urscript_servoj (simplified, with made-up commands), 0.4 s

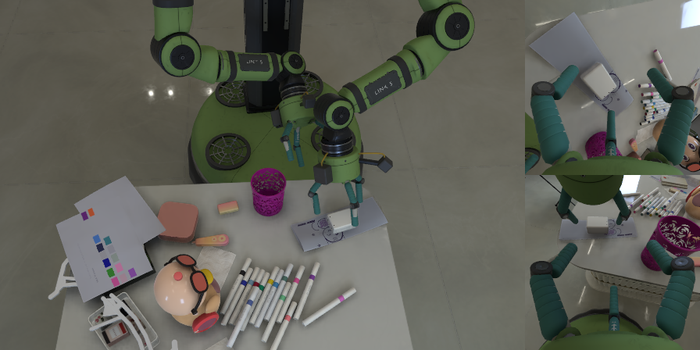R joints 27 13 -109 90 -42 -89 -106, 361 13 65, 91 7 -41, 31 -78 55, 102. L joints 42 19 -84 85 12 -73 -3, 501 62 54, 53 8 -85, 84 13 53, 101. Torso joints 541. Camera 1025 -187 980, -57 8 -82, 14 99 0
right: servoj([0.4693, 0.2229, -1.9066, 1.5757, -0.7295, -1.5542, -1.8499])
right: rq_move(0)
left: servoj([0.7283, 0.3335, -1.4657, 1.4903, 0.2066, -1.2677, -0.0464])
left: rq_move(2)
set_torso([0.541])

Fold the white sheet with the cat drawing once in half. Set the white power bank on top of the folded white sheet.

left: servoj([0.7725, 0.4507, -1.4486, 1.8725, 0.2581, -1.5377, -0.0107])
left: rq_move(0)
